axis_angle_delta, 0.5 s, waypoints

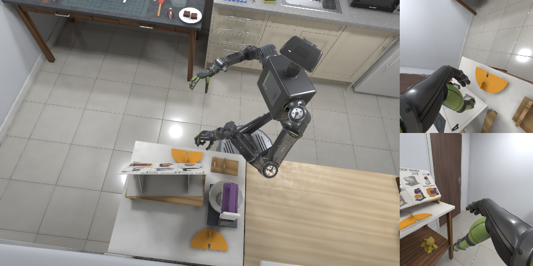R 441 -226 970, 42 60 -67, 89 -14 44, 92, tips 15 -7 124, 21 100 126, 4 100 125, -12 101 122, -28 100 104. L 532 172 989, 28 31 -91, -68 73 4, 39, tips 15 -18 124, 23 -72 126, 6 -74 125, -10 -40 66, -21 -39 60. Base. Camera 806 709 2295, -19 -42 -89, -96 27 8

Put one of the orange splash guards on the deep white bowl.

right position: 0.0 0.0 0.0; gripper: 9.2; thumb: 0.0 0.0 0.0; index: 0.0 0.0 0.0; middle: 0.0 -0.1 0.0; ring: 0.0 0.0 0.0; little: 0.0 0.0 0.1
left position: 4.9 -2.2 -6.9; rotation: 0.55 -0.46 0.70 13.5; gripper: 2.4; thumb: 0.1 -1.1 -0.1; index: 0.0 0.8 -0.1; middle: 0.0 0.8 -0.1; ring: 0.0 0.0 -0.1; little: 0.0 0.0 -0.1
base: 0.0 0.0 0.0
